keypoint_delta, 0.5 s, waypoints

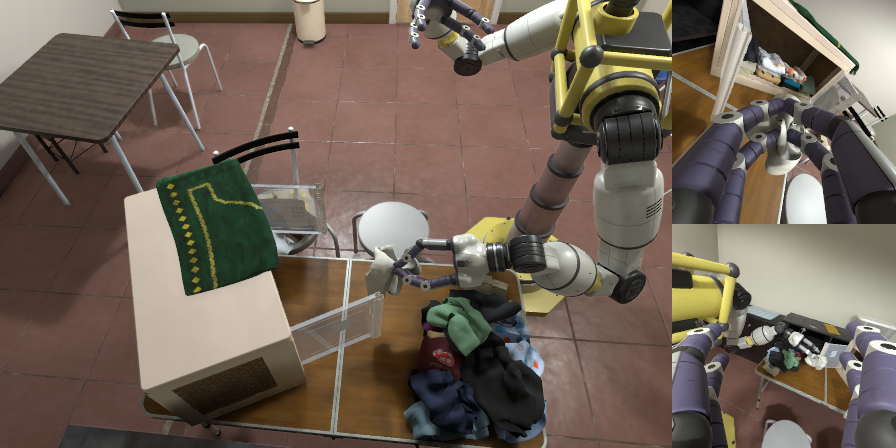R 324 747 1277, 23 7 -97, -95 -22 -24, 202, tips 29 -117 235, 29 116 235, -29 116 235, -29 -116 235. L 146 1108 661, -93 34 11, -9 -54 84, 0, tips 29 8 235, 29 -10 236, -29 -14 235, -29 14 235. Camera 1359, -4 80 60, 100 5 0

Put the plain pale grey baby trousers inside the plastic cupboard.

R500500500500500500500499501 L402509604488461479489471489t500470483i500544474m500541477r500459478
